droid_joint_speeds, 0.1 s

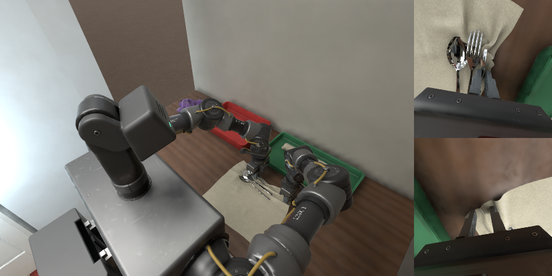R joints 80 3 -119 58 -60 7 59, 588 -109 833, -1 0 -100, -100 -1 1, 30. L joints 81 -2 -120 56 -60 9 59, 586 69 842, 0 0 -100, 100 -7 0, 9. Torso joints 824. Base. Camera 10 -310 1755, 44 58 -68, 73 -67 -9

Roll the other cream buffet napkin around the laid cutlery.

[0.02, 0.02, 0.02, 0.05, -0.02, -0.01, 0.02, 0.73, 0.01, 0.01, 0.01, 0.03, -0.01, -0.01, 0.01, 0.85, 0.000, 0.000, 0.000, 0.00]
